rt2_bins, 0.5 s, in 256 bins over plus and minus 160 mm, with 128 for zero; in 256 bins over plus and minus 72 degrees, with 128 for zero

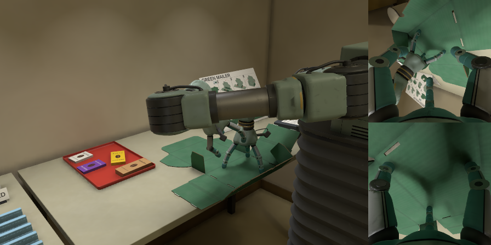R 487 -27 794, 0 0 -100, -49 87 0, 142, tips 0 -82 147, 71 41 147, -71 41 146. L 457 111 937, 0 -59 -80, 1 80 -59, 95, tips 0 56 147, 48 -28 146, -48 -28 146. Base. Camera -221 874 1367, 72 -61 -33, -65 -76 -3

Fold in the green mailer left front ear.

0 128 128 128 128 128 128 15 128 128 128 128 127 127 129 128 128 37 145 99 128 128 128 84 128 128 128 128 128 128 128 128 128 128 128 128
